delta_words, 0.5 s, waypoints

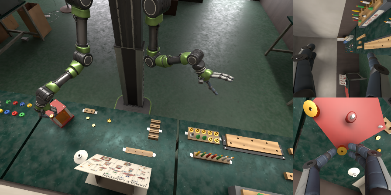R -671 990 532, 1 100 2, 88 -1 48, 28, tips 0 -23 145, 12 23 147, -12 22 147. L 461 665 562, 77 14 -62, -11 99 9, 126, tips 0 75 145, 12 -74 147, -12 -74 147. Base. Camera 1176, 2 81 58, 100 -3 0

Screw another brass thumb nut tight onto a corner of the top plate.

R left 1 down 3 near 1 tipnear 1 ccw 6 close 1t500502500i500498500m500498500 L right 0 tipaway 0i500500500 B500500500
